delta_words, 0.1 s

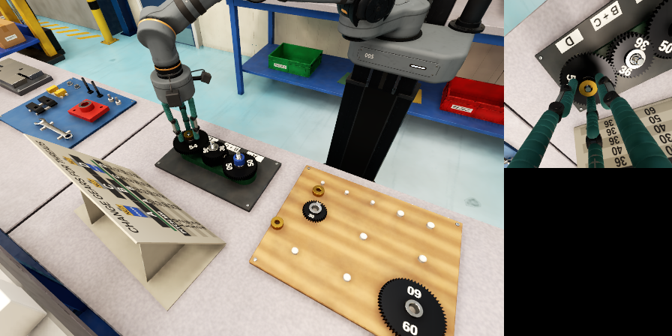R -219 512 600, -1 100 0, 95 1 -33, 37. Base. Camera 1436, -4 75 66, 100 5 0

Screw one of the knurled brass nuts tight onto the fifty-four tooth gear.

R right 0 ccw 26
